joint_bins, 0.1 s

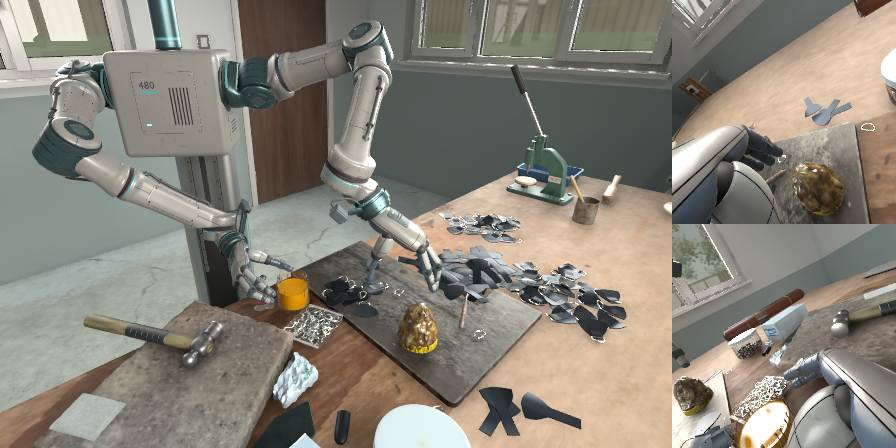R joints 77 -12 46 93 -35 86 -4, 390 261 53, 24 88 -41, 97 -25 2, 93, tips 15 -10 122, 24 103 119, 6 105 123, -9 32 78, -19 32 71. L joints 137 64 15 100 43 74 -91, 516 495 132, 1 0 -100, -34 -94 0, 93, tips 15 10 122, 22 -104 119, 4 -105 123, -13 -106 119, -28 -102 98. Torso joints 816. Camera 1090 354 527, -90 4 -44, 5 100 -1

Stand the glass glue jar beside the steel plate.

120 128 132 120 126 123 125 255 128 128 128 128 128 128 128 128 128 128 128 128 128 128 128 120 126 132 120 131 123 129 255 128 128 128 128 128 128 128 128 128 128 128 128 128 128 128 128
